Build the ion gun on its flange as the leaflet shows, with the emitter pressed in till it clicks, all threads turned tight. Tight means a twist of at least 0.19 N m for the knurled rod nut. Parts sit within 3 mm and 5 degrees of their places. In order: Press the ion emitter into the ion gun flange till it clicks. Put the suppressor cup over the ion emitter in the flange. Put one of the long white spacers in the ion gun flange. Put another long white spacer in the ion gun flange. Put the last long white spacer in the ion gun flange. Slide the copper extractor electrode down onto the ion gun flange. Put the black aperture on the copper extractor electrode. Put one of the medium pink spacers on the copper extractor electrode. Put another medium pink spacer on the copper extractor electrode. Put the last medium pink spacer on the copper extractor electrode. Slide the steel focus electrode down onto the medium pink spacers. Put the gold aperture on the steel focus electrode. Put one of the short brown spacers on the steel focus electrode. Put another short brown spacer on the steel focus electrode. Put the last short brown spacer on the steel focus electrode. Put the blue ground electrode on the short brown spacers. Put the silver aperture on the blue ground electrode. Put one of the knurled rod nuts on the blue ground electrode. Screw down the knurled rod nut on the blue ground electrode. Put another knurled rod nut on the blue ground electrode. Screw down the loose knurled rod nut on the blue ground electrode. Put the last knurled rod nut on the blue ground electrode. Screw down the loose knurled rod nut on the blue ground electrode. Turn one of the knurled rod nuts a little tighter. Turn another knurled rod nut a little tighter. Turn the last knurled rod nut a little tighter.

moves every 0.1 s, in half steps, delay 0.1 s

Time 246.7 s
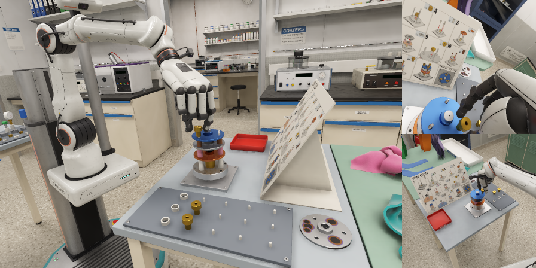C519 R492546411500600500567500426000t504551676i539581678m510563599r486558589l469558579e370476470

Rt509506500i495492498
hold
Rt510505499i496493497
Rt510505498i494493497
Rt511505497i493493496
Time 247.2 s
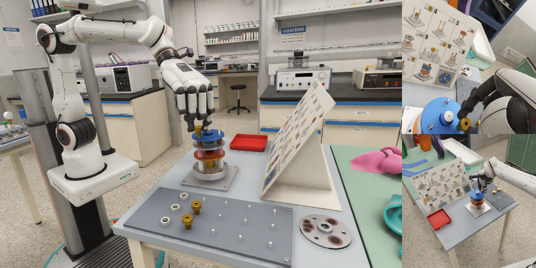C519 R492546411500600500567500426000t508553677i536581679m510563599r486558589l469558579e370476470

Rt512506497i493492496
Rt512508497i494491496
Rt512510497i495490496
Ri496489497
Rt504500500i497500500
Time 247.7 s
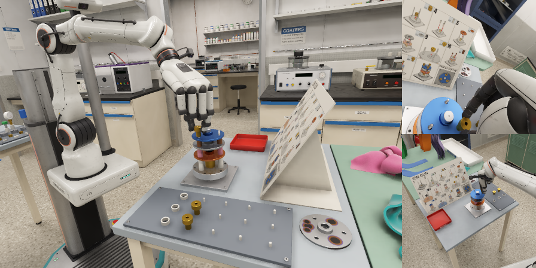C519 R492546411500600500567500426007t517547676i525586678m510563599r486558589l469558579e370476470

Rt502497500i499503500
Rt501496500i501503500
Rt497497499i504502499
Rt490500500i510499500
Rt485505500i514495500
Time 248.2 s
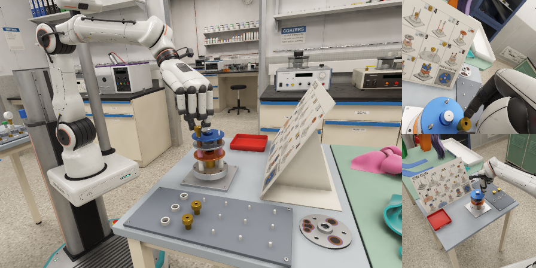C519 R492546411500600500567500426013t521543676i524590678m510563599r486558589l469558579e370476470

Rt485508500i513492500
Rt493509499i507492499
Rt501510499i499491498
Rt508511499i495489498
Rt509510499i494489497
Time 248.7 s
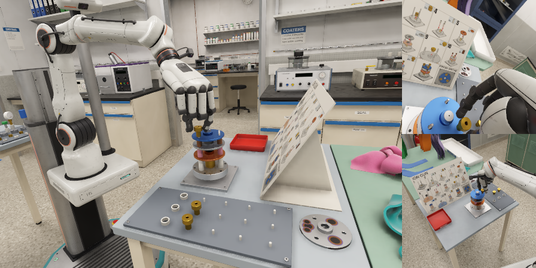C519 R492546411500600500567500426000t504553676i539581678m510563599r486558589l469558579e370476470

Rt509506500i495492498
Rt510505499i495493497
Rt511505499i495493497
Rt511506498i494493496
Rt511507497i493492496
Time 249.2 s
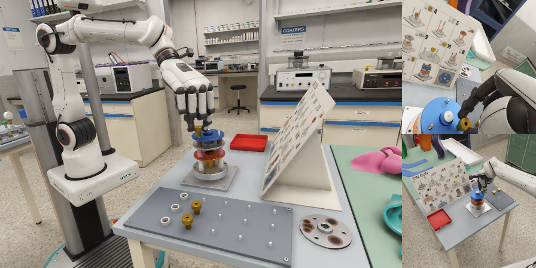C519 R492546411500600500567500426000t509551676i535582679m510563599r486558589l469558579e370476470

Rt511508497i493491496
Rt511509497i494490497
Rt510510497i496489497
hold
Rt502497499i498502499
